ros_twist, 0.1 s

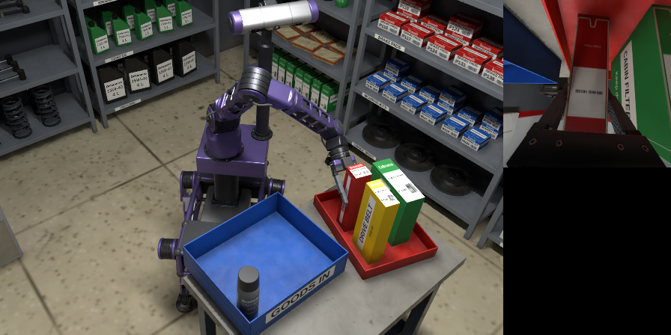R 299 486 146, 72 38 -59, -46 89 0, 60. Camera 1466 238 1306, -74 -6 -67, -11 99 2

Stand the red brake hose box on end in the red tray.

twist: {linear: {x: 0.000, y: 0.000, z: 0.000}, angular: {x: 0.00, y: 0.00, z: 0.00}}
gripper: {position: 0.049}
